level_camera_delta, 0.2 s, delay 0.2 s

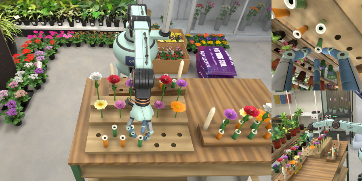R 45 712 491, 1 95 -30, 98 5 19, 35, tips 0 -26 147, 22 13 146, -22 13 147. Base. Camera 820, 2 69 73, 100 -3 0

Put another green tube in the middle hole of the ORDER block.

R500532500500500500495t500505500i496498500m504498500 B500500500
